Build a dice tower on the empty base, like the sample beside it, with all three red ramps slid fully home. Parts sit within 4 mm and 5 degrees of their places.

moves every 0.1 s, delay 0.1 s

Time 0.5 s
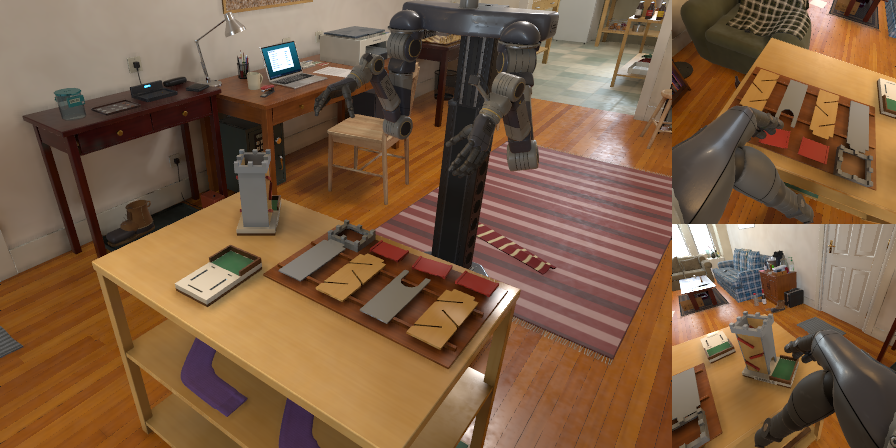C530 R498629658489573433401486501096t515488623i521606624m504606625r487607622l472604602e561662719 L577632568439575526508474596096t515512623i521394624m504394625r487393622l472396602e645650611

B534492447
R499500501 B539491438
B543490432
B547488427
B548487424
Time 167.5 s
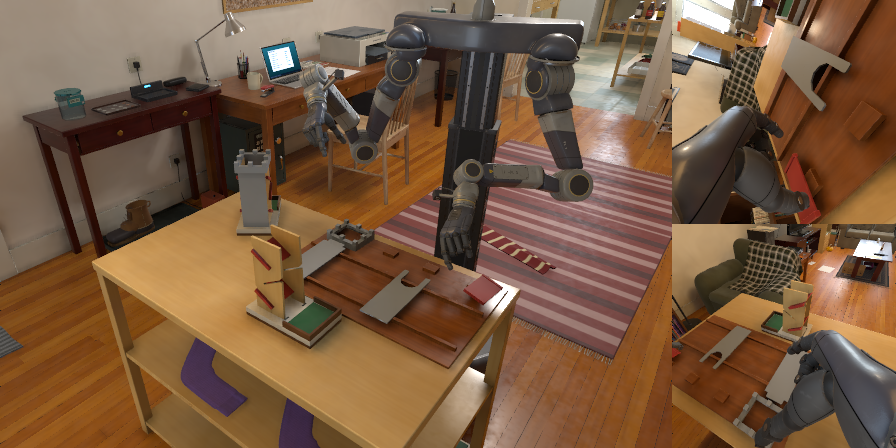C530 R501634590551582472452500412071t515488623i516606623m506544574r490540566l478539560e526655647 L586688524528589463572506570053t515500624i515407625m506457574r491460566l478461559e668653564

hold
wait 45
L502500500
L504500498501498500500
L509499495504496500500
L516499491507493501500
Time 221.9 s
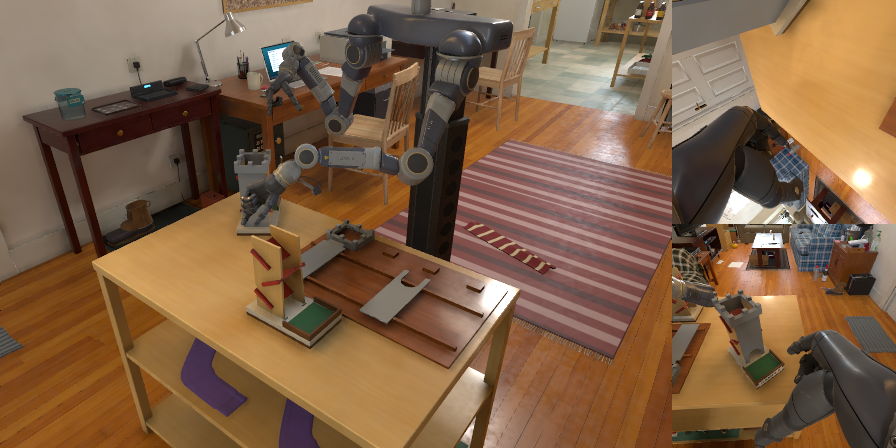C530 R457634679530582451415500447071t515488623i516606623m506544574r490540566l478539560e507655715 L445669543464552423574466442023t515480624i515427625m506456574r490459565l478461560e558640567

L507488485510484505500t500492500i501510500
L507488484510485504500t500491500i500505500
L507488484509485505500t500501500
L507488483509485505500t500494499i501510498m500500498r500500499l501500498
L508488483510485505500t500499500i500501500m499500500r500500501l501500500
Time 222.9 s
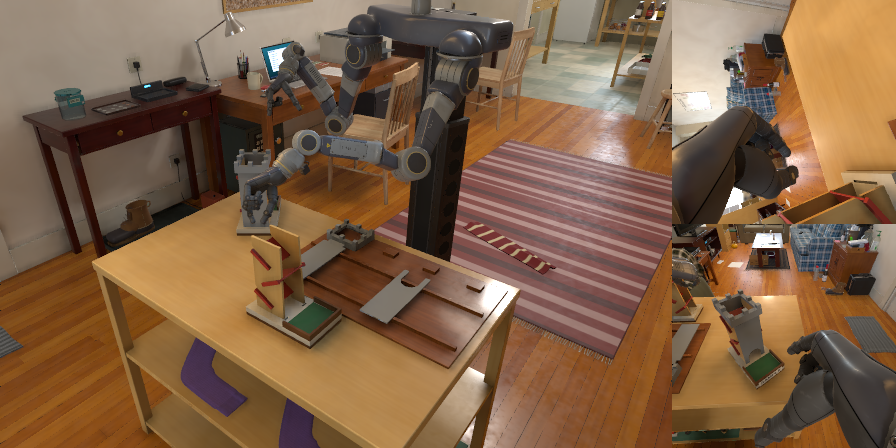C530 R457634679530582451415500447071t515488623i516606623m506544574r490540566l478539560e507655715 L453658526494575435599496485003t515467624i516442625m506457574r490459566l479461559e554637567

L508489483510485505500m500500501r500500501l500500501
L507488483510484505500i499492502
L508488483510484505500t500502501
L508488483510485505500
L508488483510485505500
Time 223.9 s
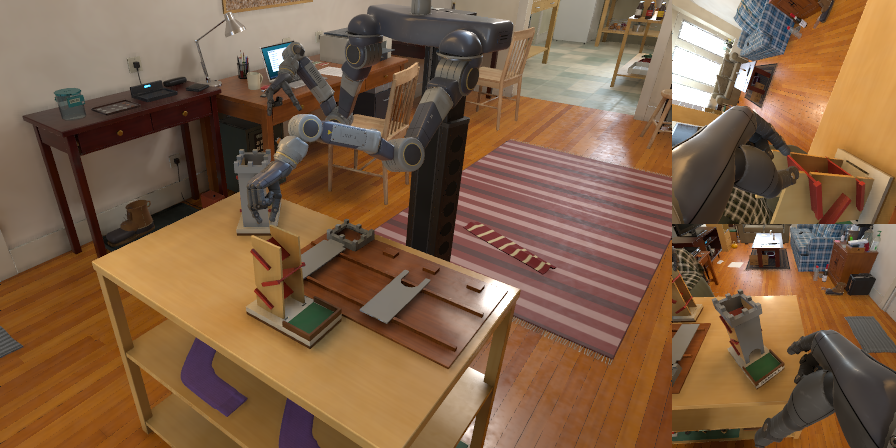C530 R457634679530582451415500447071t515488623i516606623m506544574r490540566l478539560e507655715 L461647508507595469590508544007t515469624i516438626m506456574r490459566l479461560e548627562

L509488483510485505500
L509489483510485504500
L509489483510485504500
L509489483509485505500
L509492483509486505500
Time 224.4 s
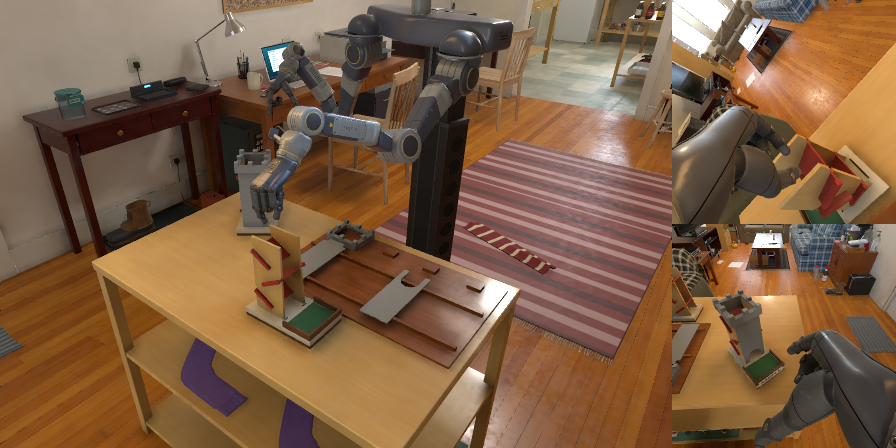C530 R457634679530582451415500447071t515488623i516606623m506544574r490540566l478539560e507655715 L465641499504599489572504569007t515469624i516438626m506456574r490459566l479461560e545619559

L508498486508487504500
L506510491505492502500
L503518496502497501500
L502514499
hold
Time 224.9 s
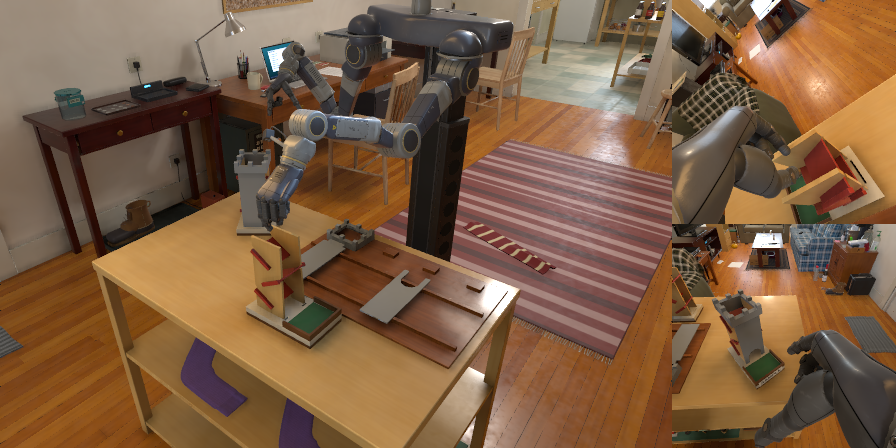C530 R457634679530582451415500447071t515488623i516606623m506544574r490540566l478539560e507655715 L467645494500600500560500580007t515469624i516438626m506456574r490459566l479461560e545617558

hold
hold
hold
L501500501
hold
hold
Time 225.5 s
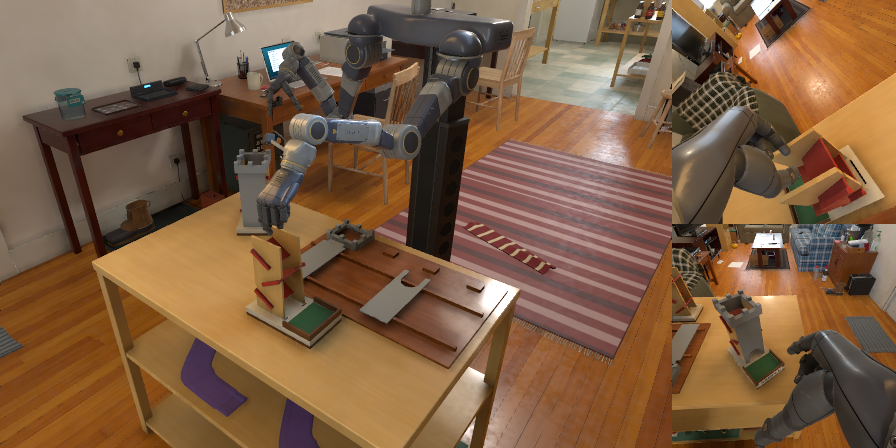C530 R457634679530582451415500447071t515488623i516606623m506544574r490540566l478539560e507655715 L467646494500600500561500580007t515469624i516438626m506456574r490459566l479461560e545618558

hold
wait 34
L502505500500499500500
L502512500
L501514501
L501512501t500504500i500497500
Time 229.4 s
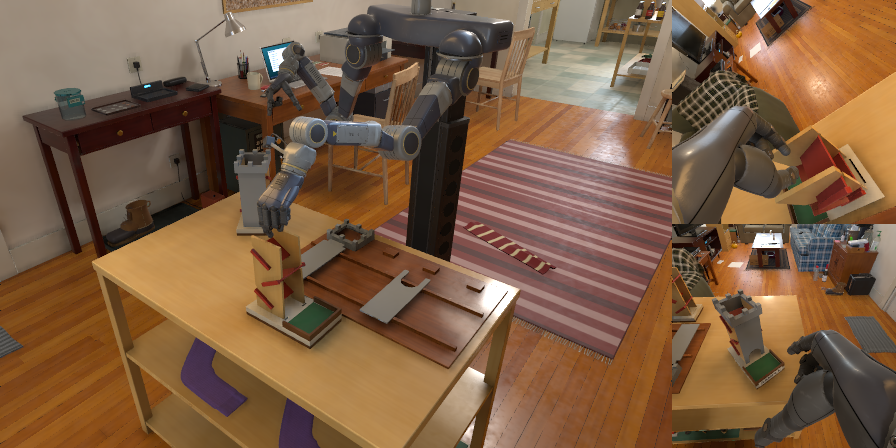C530 R457634679530582451415500447071t515488623i516606623m506544574r490540566l478539560e507655715 L467649494500600500560500580007t515469624i516438626m506456574r490459566l479461560e545619559

L502507501t500506500i500494500
L503502502t500503500i499497500
L503499502t500505500i499494500
L503499502t500503500i500497500
Lt500505500i500495500
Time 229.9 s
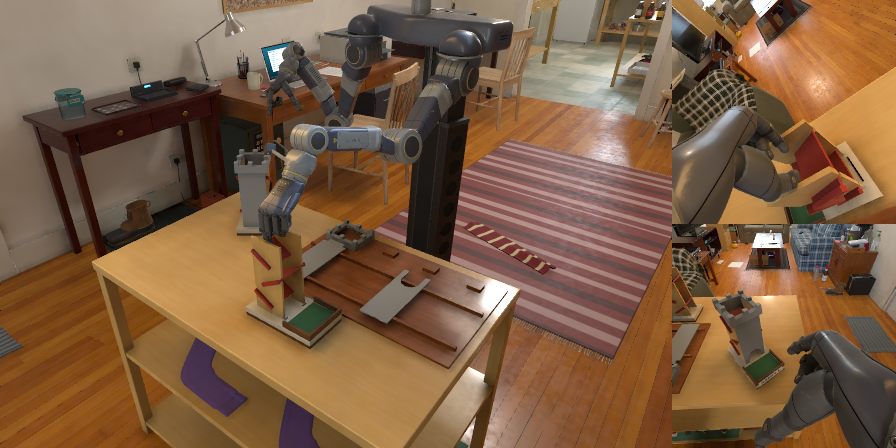C530 R457634679530582451415500447071t515488623i516606623m506544574r490540566l478539560e507655716 L468652495500600500560500580017t515475624i515431626m506456574r490459566l479461560e546621559

hold
hold
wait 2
Lt500499500i500501500
Lt500494499i500506499m500500499r500500499l500500499
L501497501t500497500i500503500m499500500r500501500l501500500
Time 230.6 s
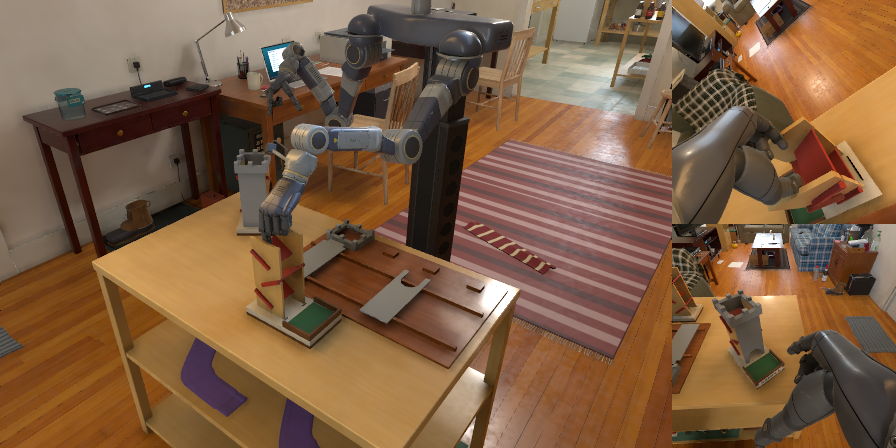C530 R457634679530582451415500447071t515488623i516606623m506544574r490540566l478539560e507655715 L468652495500600500560500580019t515477624i515430625m506456574r490459566l479461560e546621559

L501489501t500494499i500505499m500500499l500500499
L501480501t500501500i500499500m500500501r500500501l501500500
L501476500
L502479500m500500501
L502487501
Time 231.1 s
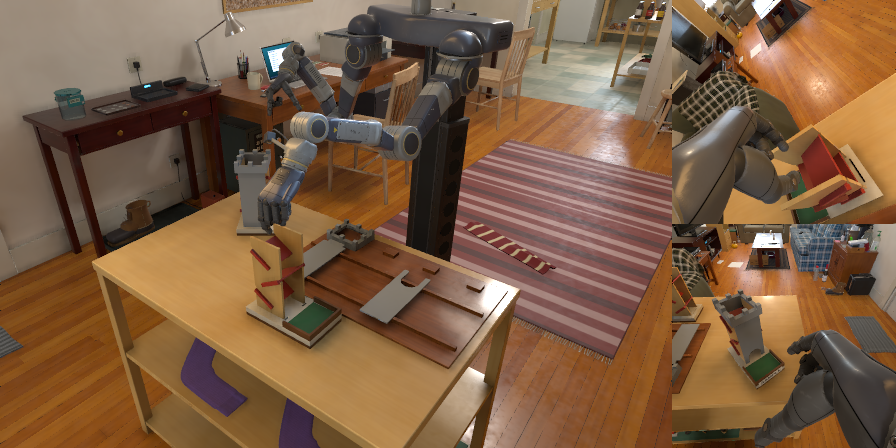C530 R457634679530582451415500447071t515488623i516606623m506544574r490540566l478539560e507655715 L468643495500600500560500580017t515475624i515431625m506457574r490460566l479461559e545618558

hold
L501499500
hold
hold
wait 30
L503498506498505500500t500506500i499494500e506506499
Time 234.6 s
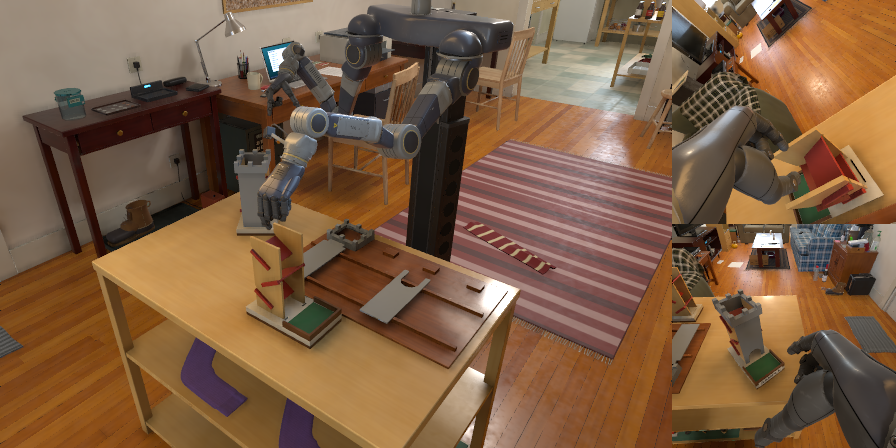C530 R457634679530582451415500447071t515488623i516606623m506544574r490540566l478539560e507655715 L468642495500600500560500580017t515476624i515431625m506457574r490460566l479461559e545617558

L505497512495510500500t500514500i499486500
L506497516494514500500t500522500i500479500
L506497518493516500500t500525500i500476500
L507497518493516499500t501517500i501485500
L507498518493517499500t500510500i500491499
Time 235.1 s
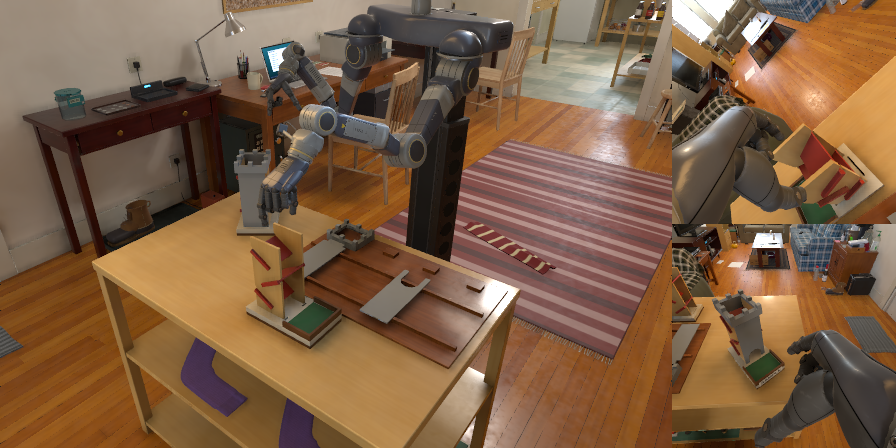C530 R457634679530582451415500447071t515488623i516606623m506544574r490540566l478539560e507655715 L470640503499599488578508562060t515504624i515402626m506457574r490460566l479461559e551627559

L506498518493517499500t500504500
L507498518494516499500
L507500519494516500500
L508503519493517500500
L508507519493517499500
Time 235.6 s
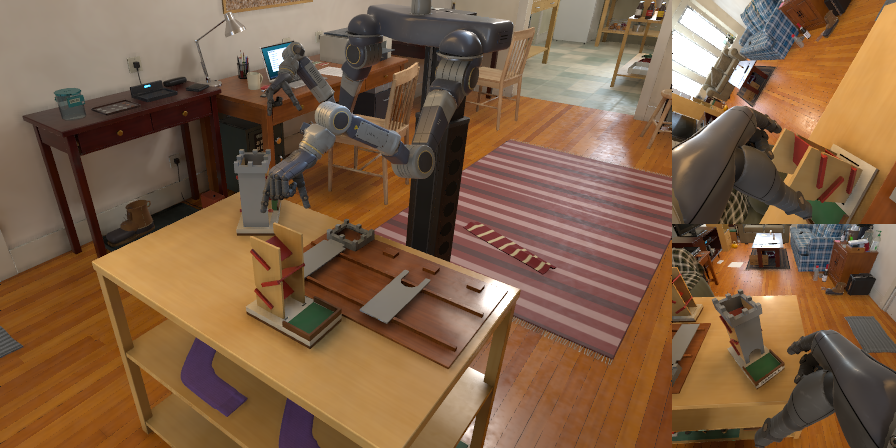C530 R457634679530582451415500447071t515488623i516606623m506544574r490540566l478539560e507655715 L473640512495597477592513536065t515508624i515399625m506457574r490460566l479461559e558636562

L508509520493516499500
L509512521493516499500
L510515522493517499500
L511518521494516500500
L511521522494516500500
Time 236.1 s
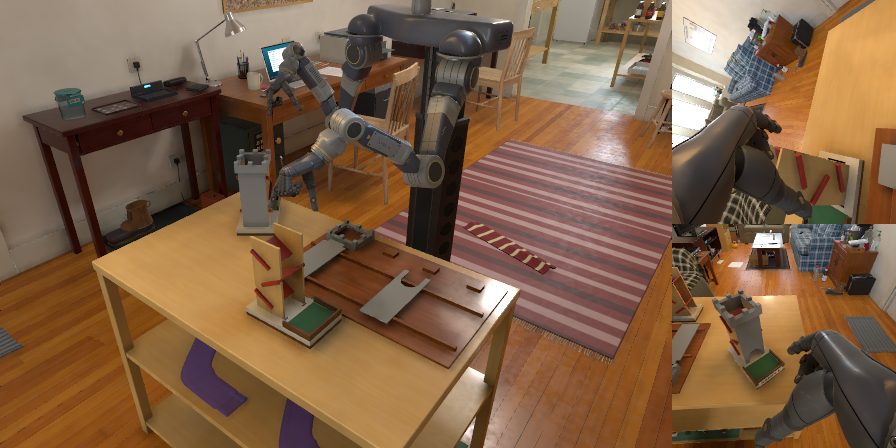C530 R457634679530582451415500447071t515488623i516606623m506544574r490540566l478539560e507655715 L477647522488593466599514504065t515508624i515399625m506457574r490460566l479461559e567645568

L511524522493517499500
L511527523493517499500
L512530524493516499500
L512531524493516499500
L512533524493517499500
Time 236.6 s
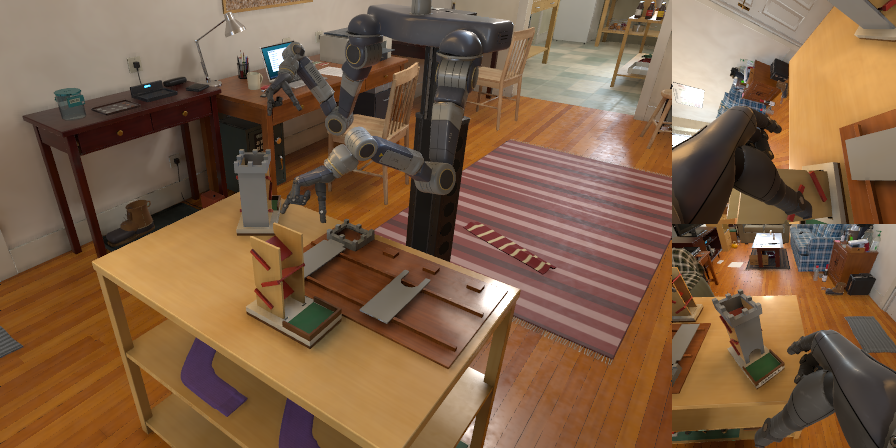C530 R457634679530582451415500447071t515488623i516606623m506544574r490540566l478539560e507655715 L482661535478588459595511471065t515508624i515399625m506457574r490460566l479461559e578654579

L513534524493517499500
L513533524493516500500
L512534523493516500500
L509536517494513499500
L505538510496510499500
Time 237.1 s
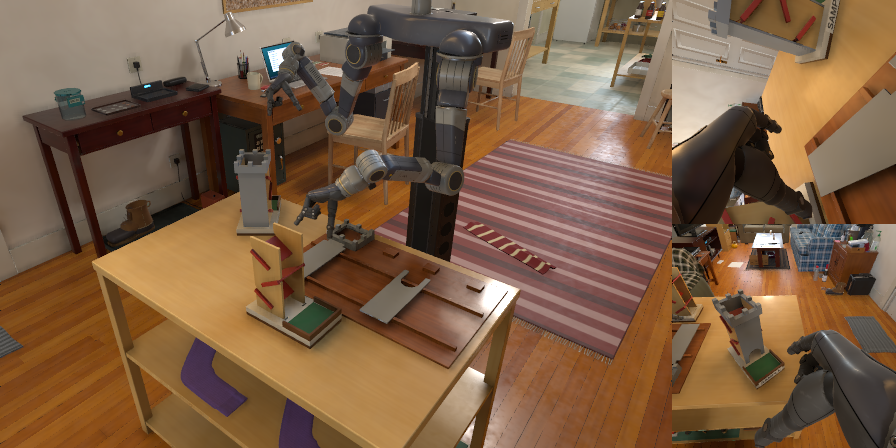C530 R457634679530582451415500447071t515488623i516606623m506544574r490540566l478539560e506655715 L488680548465583456582504443065t515508624i515399625m506457574r490460566l479461559e587660593

L501534503
L499526499499502500500
L500514499
L501504500500500500500
hold
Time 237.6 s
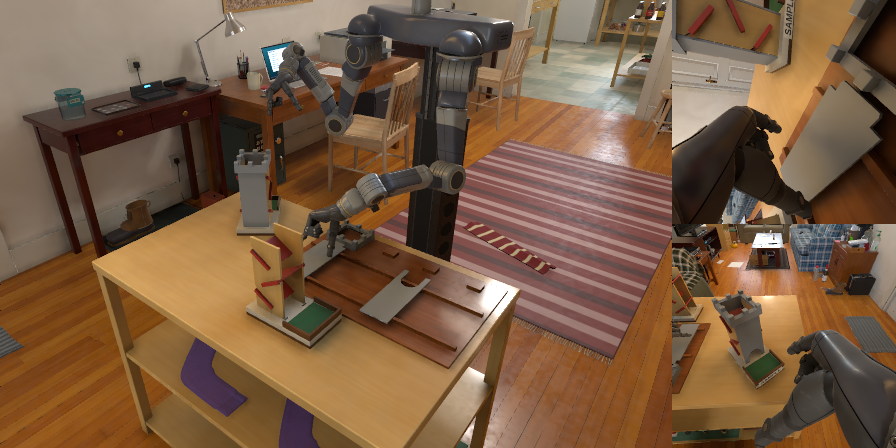C530 R457634679530582451415500447071t515488623i516606623m506544574r490540566l478539560e506655715 L488693549463582456578502437065t515508624i515399625m506457574r490460566l479461559e588660595

hold
hold
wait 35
L498510498
L496521496
L496524496
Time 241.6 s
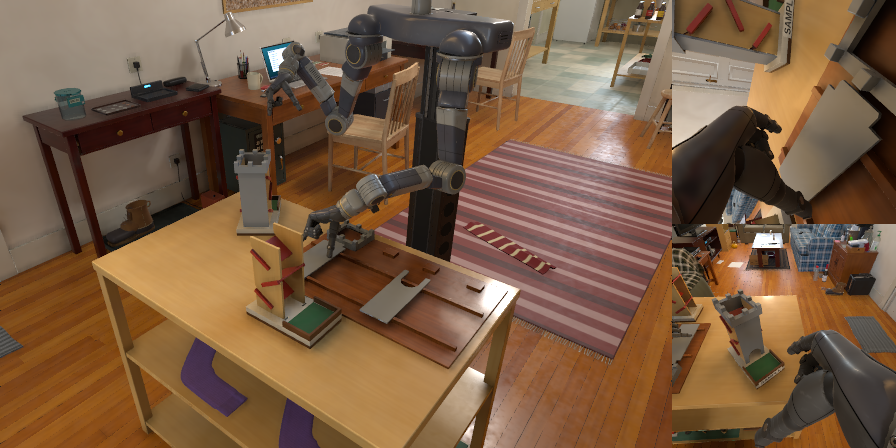C530 R457634679530582451415500447071t515488623i516606623m506544574r490540566l478539560e506655715 L487697548463582456578502437065t515508624i515399625m506457574r490460566l479461559e587660594

L497520496
L498511498
hold
L501500500
Lt500496500i500506500
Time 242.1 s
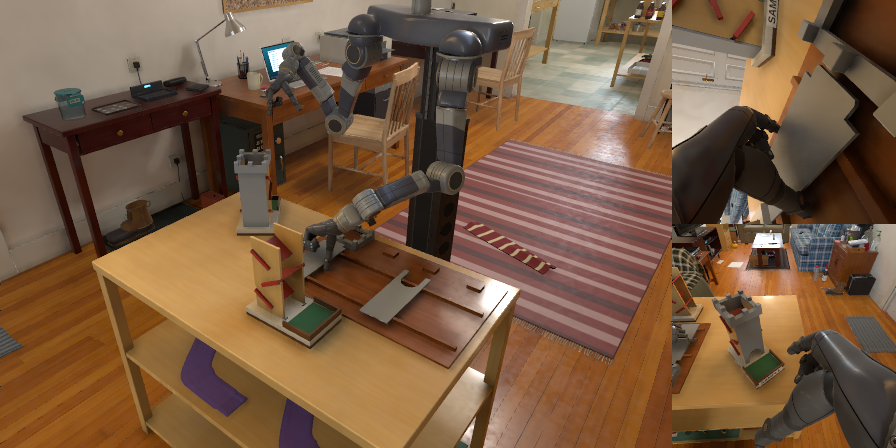C530 R457634679530582451415500447071t515488623i516606623m506544574r490540566l478539560e507655715 L485704547463582456578502437065t515508624i515399625m506457574r490460566l479461559e586660593

Lt500495500
Li500506500
Lt500495500i500506500
Lt500495500i500506500
Lt500495500i500506500
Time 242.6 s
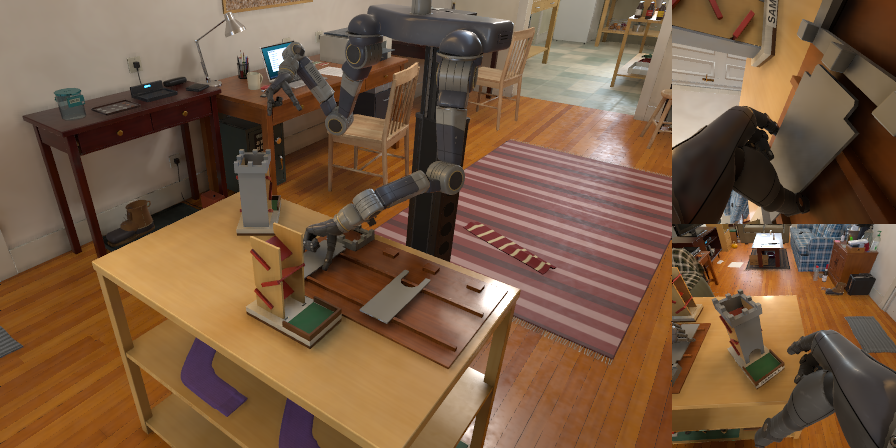C530 R457634679530582451415500447071t515488623i516606623m506544574r490540566l478539560e506655715 L485704547463582456578502437055t514502624i515409625m506457574r490460566l479461559e586660593

Lt501493501i500507501m500500499r500500499
Lt501482501i501517500m500500497r500500497l500500498
Lt502470500i502528498l500500497
Lt502468499i502529497m500500497r500500497
Lt503465497i502529496m500500497r500500497l501500497
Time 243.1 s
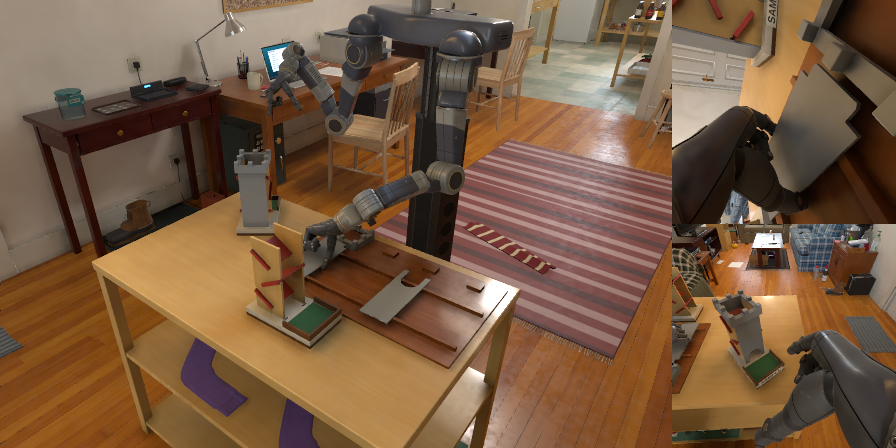C530 R457634679530582451415500447071t515488623i516606623m506544574r490540566l478539560e506655715 L485704547463582456578502437049t514500624i515415625m506457571r490460563l479461557e586660593

Li502527497m500500497r500500497
Lt503467497m500500497r500500497l500499498
Lm500500497r500500497l500500498
hold
Lm500500497r500499498l500499498
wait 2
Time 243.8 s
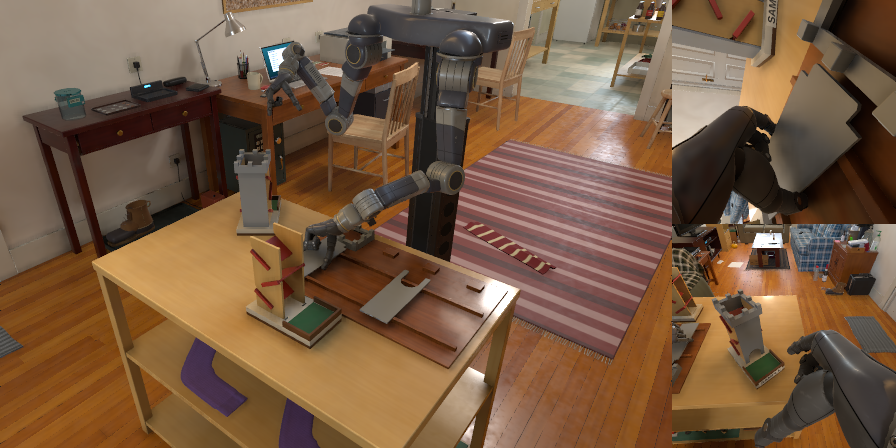C530 R457634679530582451415500447071t515488623i516606623m506544574r490540566l478539560e506655715 L485704547463582456578502437048t514499624i515415625m506456564r490459558l479459552e586660593

Lt503467498m500499498r500499499l500499499
hold
hold
Lr499499499
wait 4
Rt500505501i499487502 L501487500
Rt500511501i499481502 L501474501500500501500
Rt500512501i500484501 L501465500
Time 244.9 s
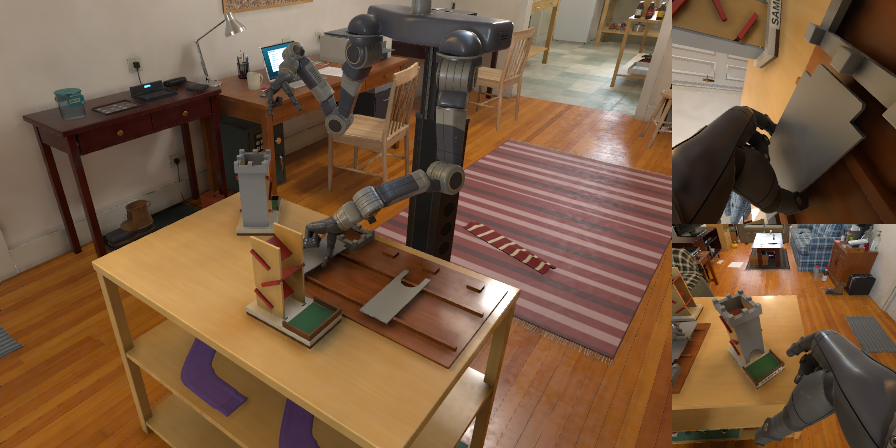C530 R457634679530582451415500447059t515494624i515593625m506544574r490540566l478539560e506655715 L485698547463582456578502437049t515499624i515415625m506455563r490458556l478458551e586660593

R501497499t500512500i500488500 L502462503500501501500e501498493
R501484494500500497500t500512500i500488500e485491513 L504465510499506503500
R501469487501499493500t500512500i500488500e471479528 L506471518499512506500
R501458483501499490500t500512500i500488500e461465538 L507477522498515508500
R501452480501499489500t500511500i500495500e458453541 L507481523498516509500
